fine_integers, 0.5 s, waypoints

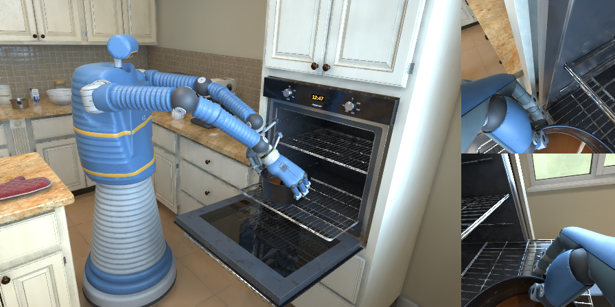R 1000 -260 916, 41 44 -80, 62 -78 -10, 3, tips 28 59 198, 38 89 200, 8 86 199, -22 85 194. L 859 -51 913, 53 -20 -82, 44 -76 47, 4, tips 29 -57 198, 43 -86 199, 7 -87 197, -21 -80 191. Camera 720 -1713 1625, -5 93 -35, 100 7 4
99976,-26049,91554,-25872,-8534,-8025,262,2787,5915,19764,3817,8899,19959,751,8637,19864,-2175,8471,19375,85942,-5126,91293,25625,8206,6567,417,2893,-5664,19786,4259,-8600,19860,724,-8743,19737,-2102,-8011,19093

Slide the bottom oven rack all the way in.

97121,-28582,97471,-25817,-8704,-7980,3083,2683,4713,19764,3676,10334,19951,753,10347,19953,-2175,10324,19339,82382,-6098,97121,25942,6844,5454,3119,2706,-4590,19834,3782,-10275,19934,717,-10212,19928,-2203,-10330,19312
